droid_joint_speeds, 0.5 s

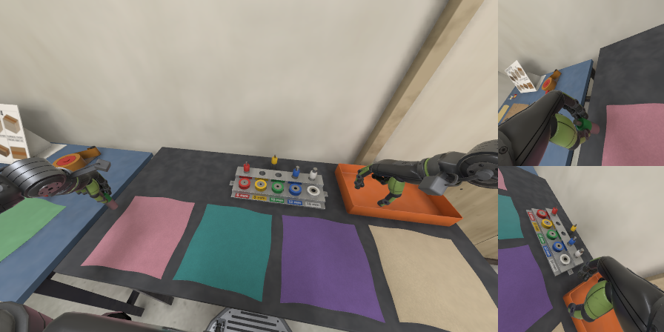R joints 104 78 -99 118 -91 56 -172, 440 -284 1019, 1 -1 -100, 84 55 0, 52, tips 15 13 125, 24 80 126, 6 81 126, -10 40 66, -21 39 59. L joints 80 105 -89 119 55 -62 63, 355 531 951, -1 1 -100, -79 -61 0, 17, tips 15 -29 125, 24 -60 126, 6 -63 125, -10 -41 57, -22 -41 52. Torso joints 423. Base. Head 9 43. Camera 102 14 1397, 72 11 -69, 15 -99 0

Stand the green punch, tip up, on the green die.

[0.00, 0.00, 0.00, 0.00, 0.00, 0.00, 0.00, 0.46, 0.000, 0.000, 0.000, 0.000, 0.000, 0.000, 0.000, 0.000, 0.000, 0.000, 0.000, 0.000, 0.000, 0.000, 0.000, -0.02, -0.30, 0.15, 0.27, -0.02, -0.19, 0.07, 0.97, 0.000, 0.000, 0.000, 0.000, 0.000, 0.000, 0.000, 0.000, 0.000, 0.000, -0.003, -0.002, 0.000, 0.000, 0.000, 0.000, 0.000, 0.000, 0.000, 0.00, 0.00]
